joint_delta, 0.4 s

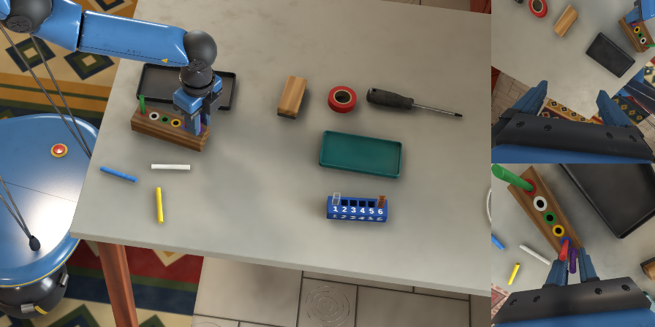R joints -19 32 42 0 -75 42, 576 -50 59, 0 0 -100, 40 92 0, 23. L joints 0 30 85 0 -114 123, 601 215 271, 2 0 -100, -84 -54 -1, 94. Torso joints 819. Camera 913 -1014 1424, -13 54 -83, 96 29 4

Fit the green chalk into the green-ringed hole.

R501494518500489499510
